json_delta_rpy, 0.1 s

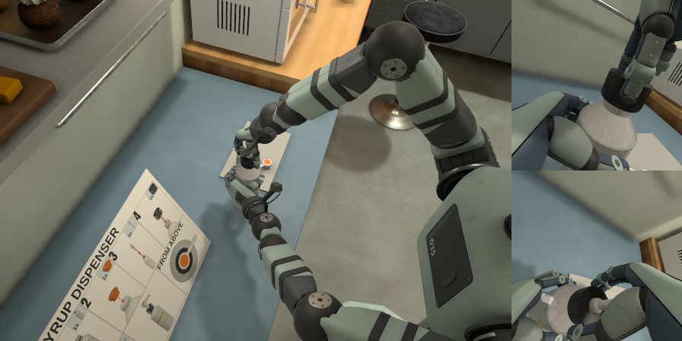R 510 -309 199, -12 12 -98, 68 -71 -17, 55, tips 13 6 104, 20 73 105, 6 73 105, -8 34 55. L 508 -308 129, -16 -93 -34, -99 17 0, 65, tips 13 -1 105, 17 -79 105, 3 -79 105, -10 -79 102. Base. Camera 462 347 989, 2 -62 -79, -99 -12 7

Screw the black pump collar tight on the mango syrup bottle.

{"right": {"position": {"x": 0.7, "y": 1.1, "z": 0.0}, "rotation": {"roll": 0.2, "pitch": 0.1, "yaw": 11.9}}, "left": {"grip": 0.62}}
